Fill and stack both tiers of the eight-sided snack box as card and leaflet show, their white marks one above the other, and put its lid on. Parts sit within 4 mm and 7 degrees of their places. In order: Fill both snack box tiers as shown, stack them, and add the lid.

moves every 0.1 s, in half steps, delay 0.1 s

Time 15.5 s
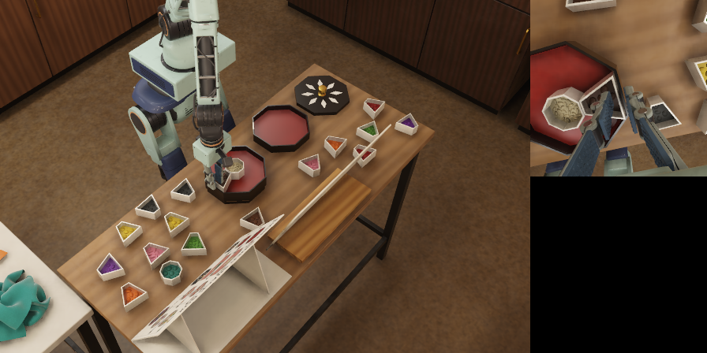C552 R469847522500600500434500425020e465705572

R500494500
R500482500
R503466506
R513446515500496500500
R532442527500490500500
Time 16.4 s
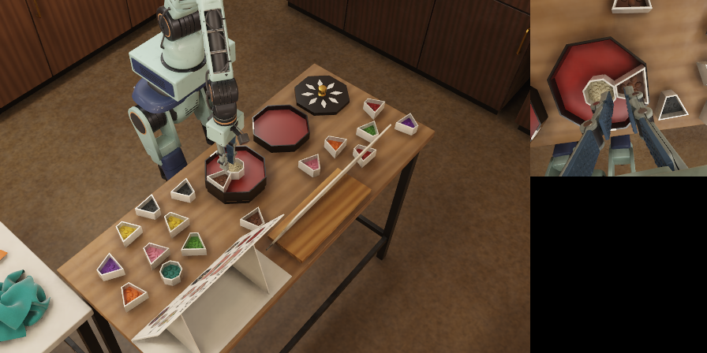C552 R484834534500600499447499415020e466696588

R614500569503454500500
R617500563503448500500
R619500554501446499500
R620500550501446499500
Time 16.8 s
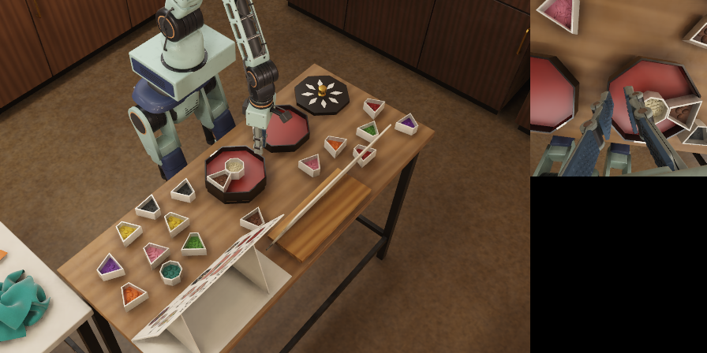C552 R509834549499600500481500402020e474698592

R622502543501446499500
R627502534500446497500
R625500527500448497500
R628500522501448499500
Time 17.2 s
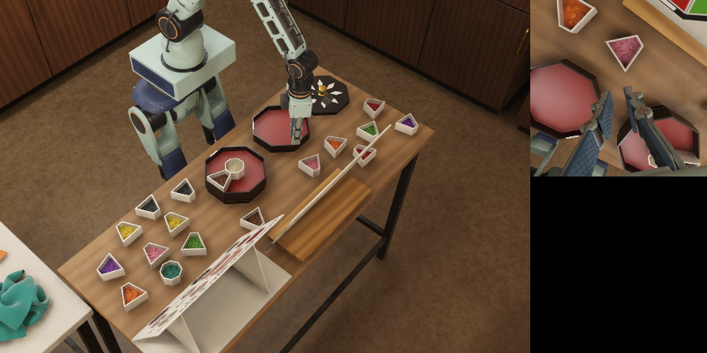C552 R536834557499600500522500402020e485704591

R631502516501448499500
R633502507500448497500
R634502500500454497500
R631504494500462497500
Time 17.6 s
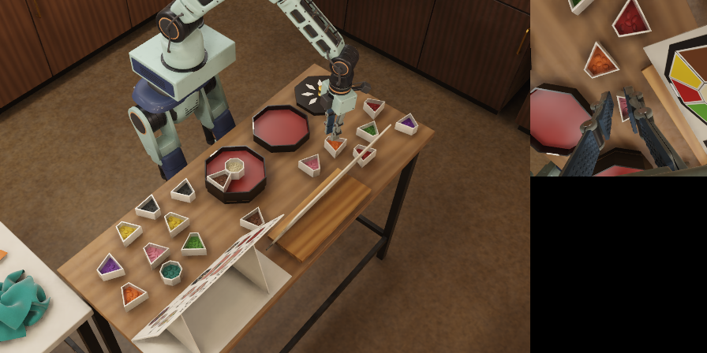C552 R565834560499600500557500418020e500717587

R617512492500472497500
R589528490500482497500
R549556494
R518568495
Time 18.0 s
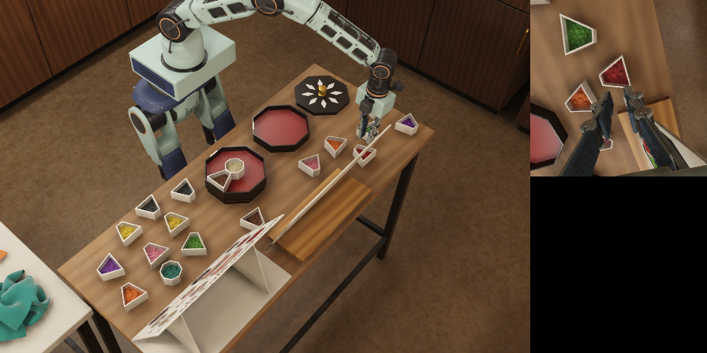C552 R587838558499600500572501430020e513735584

R504554496498500496500
R500532497
R499516499
hold
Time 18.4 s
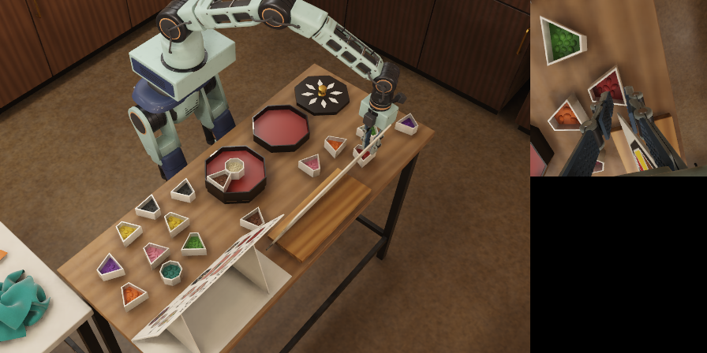C552 R588848558500600500572500431020e514739583

hold
hold
R503510500
R506522500
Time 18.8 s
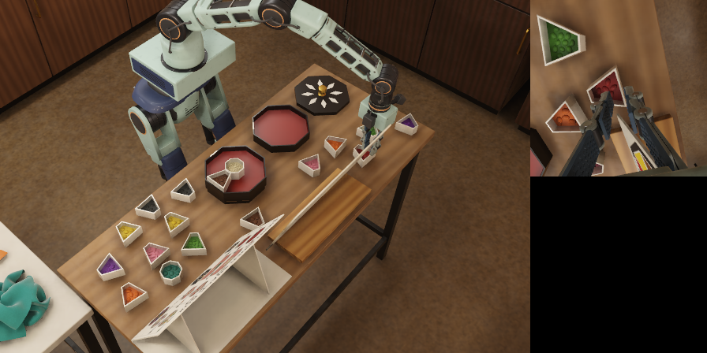C552 R588849558501600500572499430020e514740583

R506530500
R503532500
R503524500500500500500
R500516500500500500480
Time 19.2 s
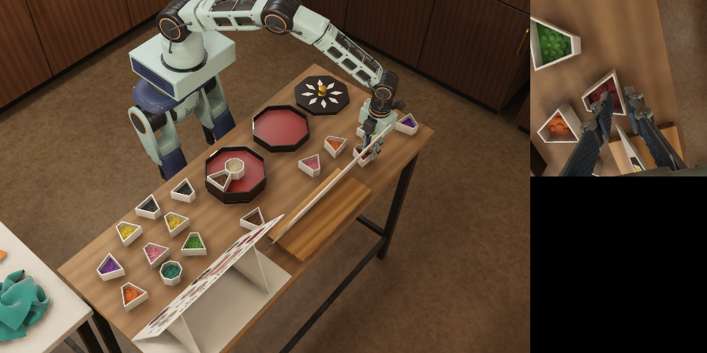C552 R589856558500600500572500430020e516744583

R500506500
hold
hold
hold
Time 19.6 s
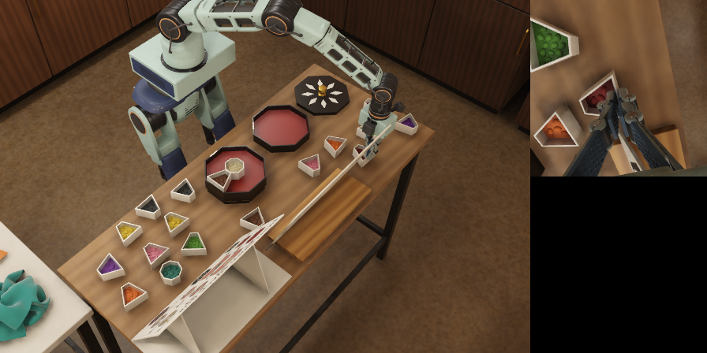C552 R589856558500600500572500430002e516744583

hold
R500498500
R500486500
R500468500
R500440500
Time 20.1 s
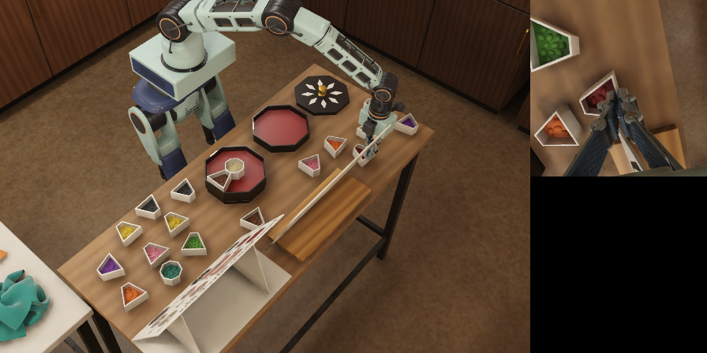C552 R589854558500600500572500430002e516742583

R499420499
R491412497e482454513
R477424492
R453450483
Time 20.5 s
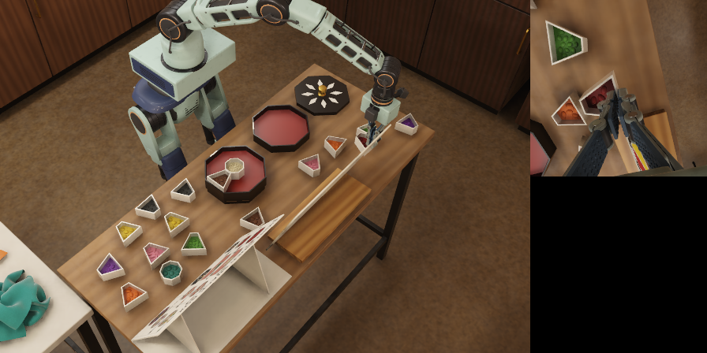C552 R588838557501600500572499430002e511732585

R428474471
R404490462501498501500
R388496458
R380498456
